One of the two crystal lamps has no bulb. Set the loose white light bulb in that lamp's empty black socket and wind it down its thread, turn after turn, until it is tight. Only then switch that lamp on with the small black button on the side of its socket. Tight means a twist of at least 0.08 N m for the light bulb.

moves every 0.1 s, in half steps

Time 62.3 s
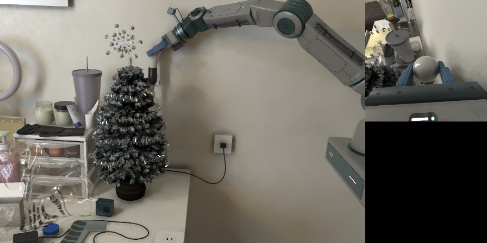C516 R471539615420557518521500598054e584502546

R500500500
hold
R502500501500502500500
R502504501500516500500
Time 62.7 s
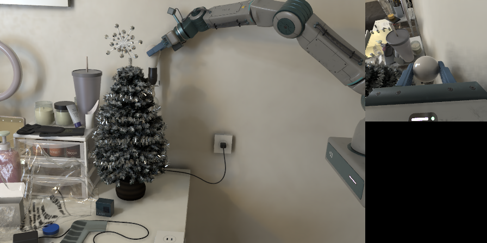C516 R471539616420557518522500597054e584502547

R502506501500534500500
R502506501501548498500
R501508503501554498500
R502506505499556497500
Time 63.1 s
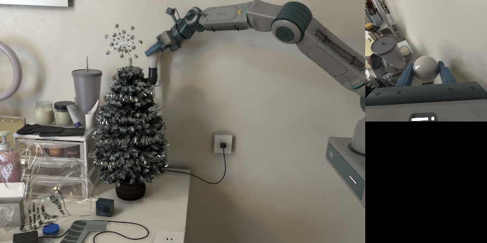C516 R472539616430557543553500585054e580505535

R502506505501558498500
R503506504501558498500
R504504502501558498500
R504504502501556498500
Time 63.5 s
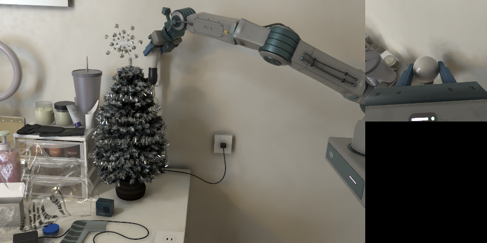C516 R472539617452558566581500558054e571521526

R503504504500550500500
R504504502502534501500
R502504501501516498511
R501504498501506498500
